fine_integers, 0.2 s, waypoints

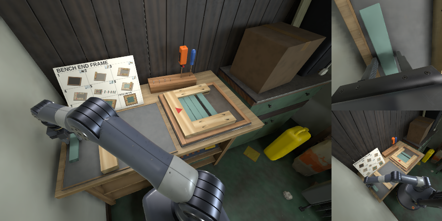R 524 441 35, 0 0 -100, 3 -100 0, 50. Base. Head -20 49. Camera 15 128 679, 62 -23 -75, -35 -94 0
52354,44050,3507,31376,460,1,5024,0,0,0,-3539,8496

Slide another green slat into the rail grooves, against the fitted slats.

52306,44079,3201,31388,465,39,1024,2,35,9,-3390,8323
